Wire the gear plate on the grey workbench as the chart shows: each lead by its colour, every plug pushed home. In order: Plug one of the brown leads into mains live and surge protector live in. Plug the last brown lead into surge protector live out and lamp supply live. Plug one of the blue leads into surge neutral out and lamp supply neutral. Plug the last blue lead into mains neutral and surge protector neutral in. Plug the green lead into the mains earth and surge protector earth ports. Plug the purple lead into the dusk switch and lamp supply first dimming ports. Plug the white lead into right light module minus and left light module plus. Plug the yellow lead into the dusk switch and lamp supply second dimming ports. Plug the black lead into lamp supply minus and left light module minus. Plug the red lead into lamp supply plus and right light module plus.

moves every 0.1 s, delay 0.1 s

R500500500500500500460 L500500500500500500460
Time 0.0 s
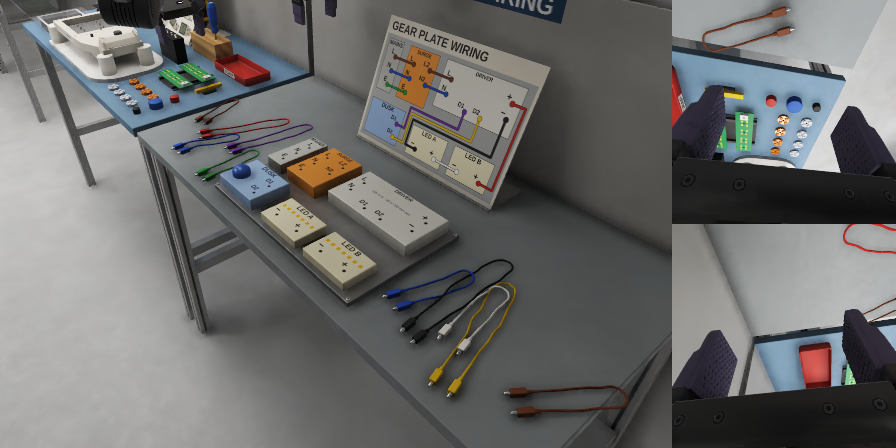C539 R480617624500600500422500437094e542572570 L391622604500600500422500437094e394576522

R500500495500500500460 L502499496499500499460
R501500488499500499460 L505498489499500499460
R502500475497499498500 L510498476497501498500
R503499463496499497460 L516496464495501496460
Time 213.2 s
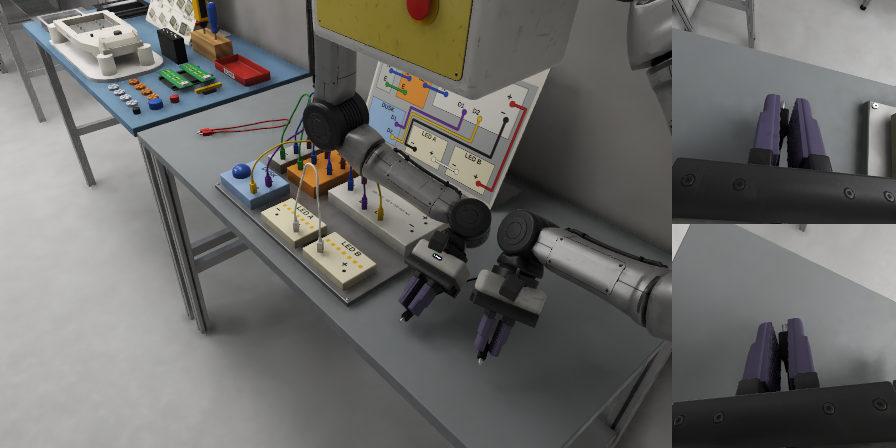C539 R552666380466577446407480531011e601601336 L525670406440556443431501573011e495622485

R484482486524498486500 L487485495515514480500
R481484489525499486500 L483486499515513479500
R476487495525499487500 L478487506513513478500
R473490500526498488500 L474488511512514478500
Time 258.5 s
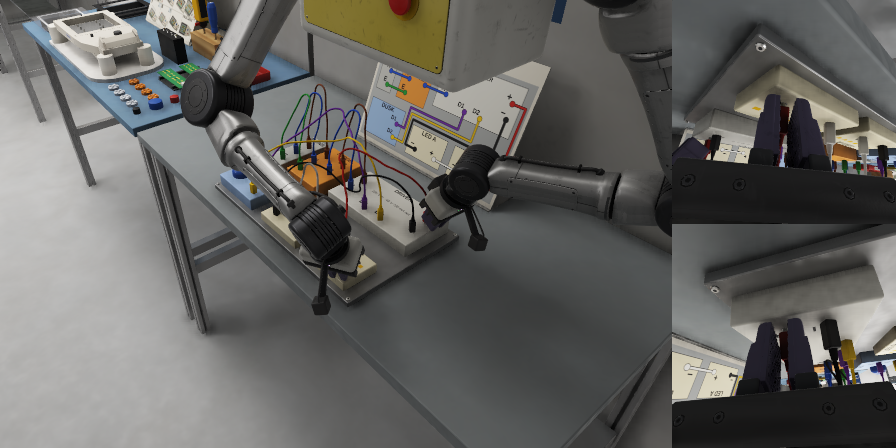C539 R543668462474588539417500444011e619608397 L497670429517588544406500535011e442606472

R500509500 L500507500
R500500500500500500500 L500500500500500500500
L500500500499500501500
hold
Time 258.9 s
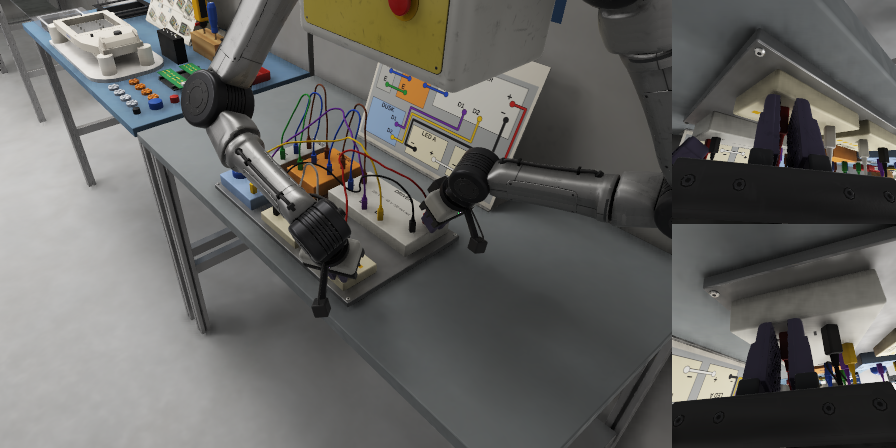C539 R543669462473588539417500444011e619608397 L497671429517588544407500535011e443606471

L500500500500500500500
hold
hold
hold
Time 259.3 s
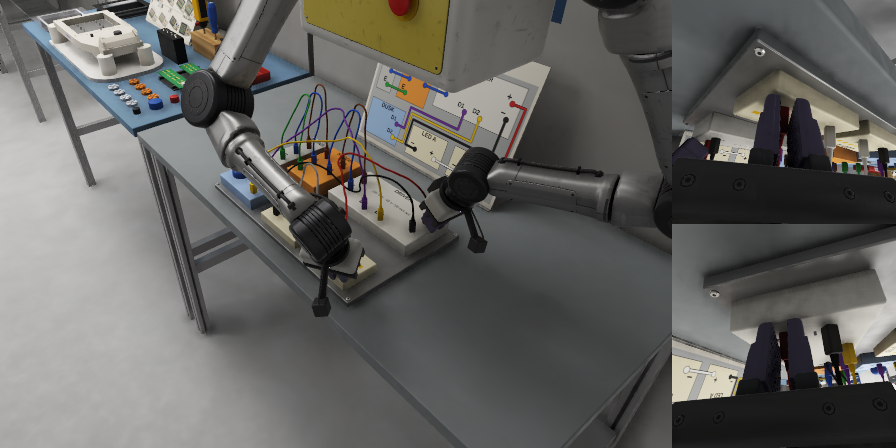C539 R543669462473588539417500444011e619608397 L497671429517589543407500535011e442606471

R501500499499500500515 L500500500500500500515
R501500499499500500512 L501500500499500500512
hold
hold
hold
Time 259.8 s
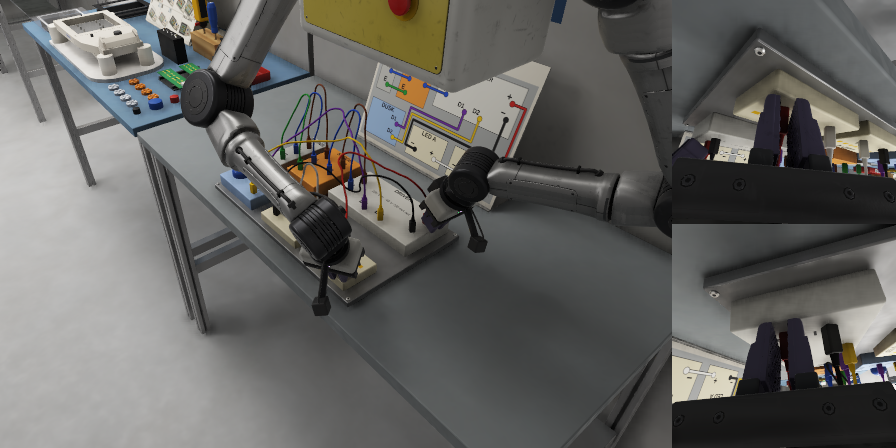C539 R543669462473588539417500444015e619608397 L497671429516589543407500536015e442606472

hold
hold
R502498498 L499499498
R504495494 L498498496
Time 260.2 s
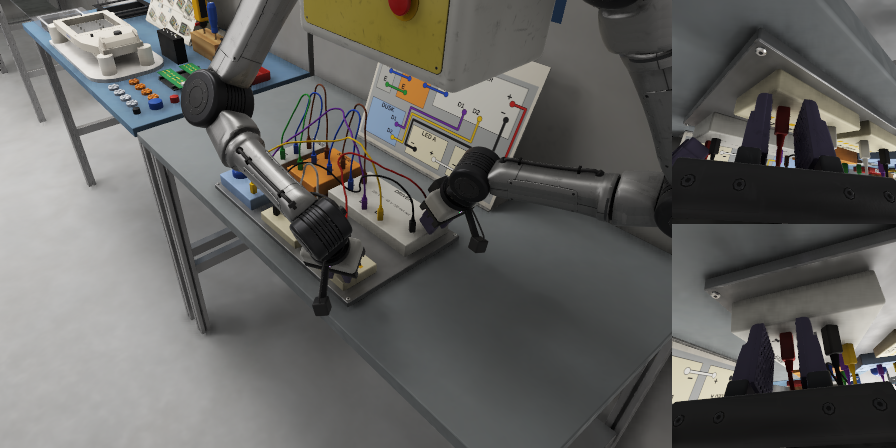C539 R543669462473588538417500444023e619608397 L498671429517589543407500535023e442606472

R508490487 L497496492
R511486482500500500506 L496493489500500501506
R508483476499503499500 L495489485
R501481470497507498500 L493486483500501500500
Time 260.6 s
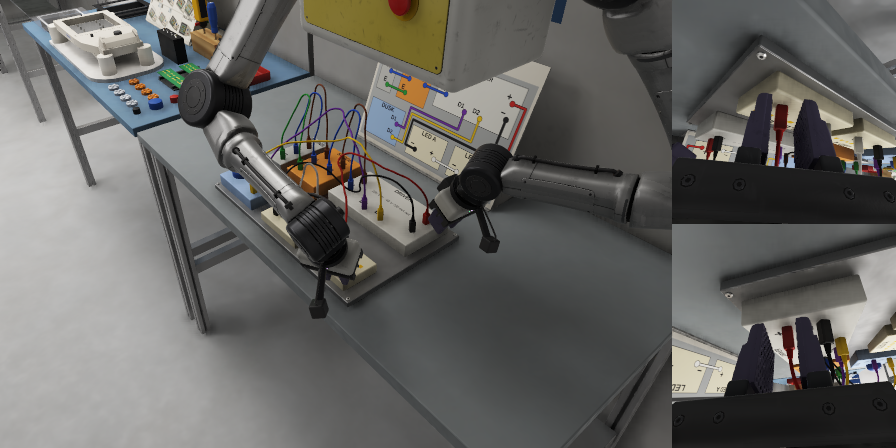C539 R547664456474589538417500444023e623605392 L496669426516589543407500535023e442606469

R487484465494513497500e485507474 L489485484498503501500
R477489462491518496497 L487484486496505502500
R470492461489521496500 L485485492493507503497
R467494460488522496500 L484487496490510504500
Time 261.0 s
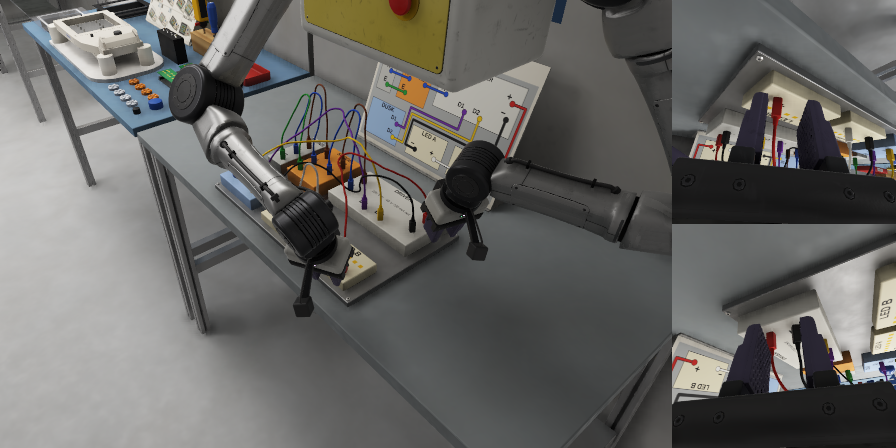C539 R541657440486593533407499463029e617608380 L492662419516591538409500541029e439603466

R466494461488523497500e452516477 L484489500489513506500e489496524
R467494462488523498500e453512478 L484490502489514508500e491497527
R469494461488523499500e455507476 L485491503488515508500e492497526
R468494461488523500500e457503475 L484491502488515509500e493496525
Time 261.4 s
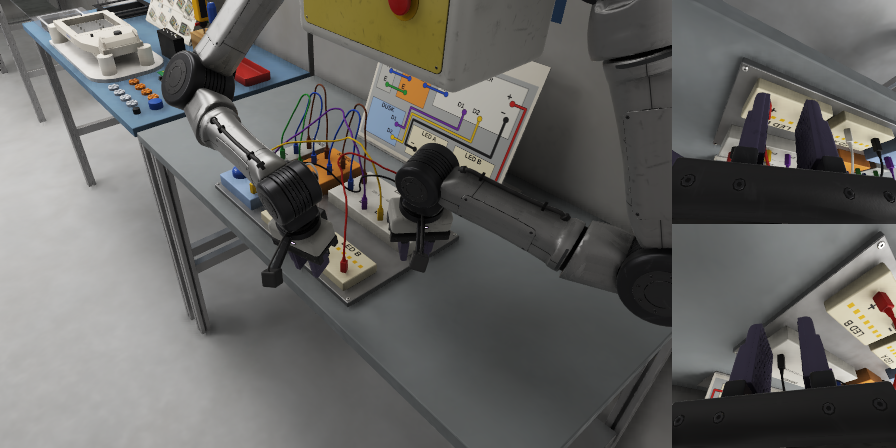C539 R527655422499598518400499498026e597615369 L485657419513597518419500558026e434601476

R469494461488522501500e460498474 L484492502489514510500e496497522
R470495462488522502500e464494472 L485492502490514510500
R471495461488522504500e469491471 L486492502491515510500
R471494461488522505500e474488470 L485492502491514511500
